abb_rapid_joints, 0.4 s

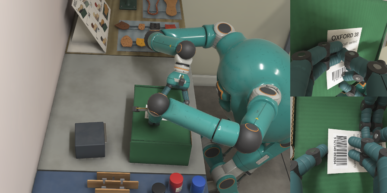R joints 121 28 -49 107 73 -88 112, 440 168 135, 30 51 -80, 95 -23 21, 32, tips 0 -26 146, 12 23 147, -12 23 147. L joints 131 84 -86 93 -38 79 -68, 509 177 130, -13 -60 -79, -20 -76 61, 0, tips 0 6 144, 12 -2 144, -12 -3 144. Torso joints 325. Base. Camera 833 1269 1231, -19 -72 -67, -98 21 5
T_ROB_R: MoveAbsJ [120.8,28.1,-49.3,107.0,72.9,-88.2,111.7], vmax, fine, tool0;
T_ROB_R: g_MoveTo 31.5;
T_ROB_R: Set_thumb [0.0,-25.9,146.0];
T_ROB_R: Set_index [11.5,22.8,146.7];
T_ROB_R: Set_middle [-11.5,22.7,146.9];
T_ROB_L: MoveAbsJ [131.5,84.4,-85.7,93.2,-38.4,79.5,-68.3], vmax, fine, tool0;
T_ROB_L: g_MoveTo 0.0;
T_ROB_L: Set_thumb [0.0,5.6,144.4];
T_ROB_L: Set_index [11.5,-2.2,144.4];
T_ROB_L: Set_middle [-11.5,-2.7,144.4];
Set_torso [324.7];
Set_base [0.0,0.0,0.0];

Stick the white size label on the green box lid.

T_ROB_R: MoveAbsJ [121.1,29.2,-48.2,107.7,74.2,-89.0,111.6], vmax, fine, tool0;
T_ROB_R: g_MoveTo 30.1;
T_ROB_R: Set_thumb [0.0,-24.0,145.7];
T_ROB_R: Set_index [11.5,23.0,146.7];
T_ROB_R: Set_middle [-11.5,22.9,146.8];
T_ROB_L: MoveAbsJ [130.9,84.5,-86.0,93.5,-38.2,79.2,-68.4], vmax, fine, tool0;
T_ROB_L: Set_thumb [0.0,3.9,143.7];
T_ROB_L: Set_index [11.5,-6.6,145.8];
T_ROB_L: Set_middle [-11.5,-5.7,145.5];
